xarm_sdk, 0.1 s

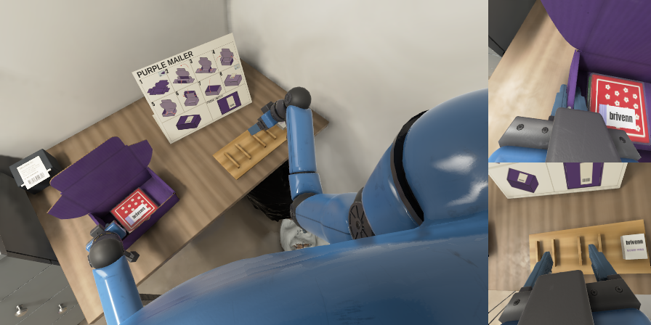R 577 -317 906, 43 29 -85, 37 -92 -13, 72. L 460 300 816, 62 27 -74, 41 -91 0, 13. Base. Camera 91 -28 1599, 46 -21 -86, -42 -91 0
right.set_servo_cartesian([577.4, -316.9, 906.1, -171.4, -30.5, 17.7])
right.set_gripper_position(647)
left.set_servo_cartesian([459.5, 300.1, 815.7, 179.8, -42.3, 24.0])
left.set_gripper_position(121)
base.move(0.0, 0.0, 0.0)

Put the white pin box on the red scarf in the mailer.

right.set_servo_cartesian([589.2, -378.7, 894.7, -174.9, -35.9, 17.6])
right.set_gripper_position(652)
left.set_servo_cartesian([459.6, 300.1, 815.5, 179.9, -42.2, 24.0])
left.set_gripper_position(91)
base.move(0.0, 0.2, 0.0)
